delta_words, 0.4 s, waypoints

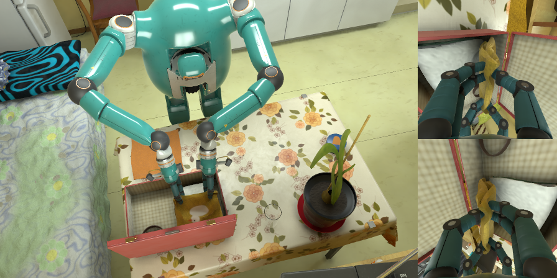R -163 1132 488, 22 82 -53, -16 56 81, 1, tips 0 -9 145, 12 9 145, -12 9 146. L -56 1130 506, -1 82 -58, 14 -57 -81, 3, tips 0 12 145, 12 -9 144, -12 -7 146. Base. Camera 1290, -4 84 55, 100 5 0

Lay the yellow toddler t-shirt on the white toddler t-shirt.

R left 9 down 36 away 45 tipaway 10 tipleft 2 close 1t500530481i500481491m500478489 L left 8 down 37 away 46 tipaway 10 tipleft 2 close 3t500472483i500518491m500522488 B500500500
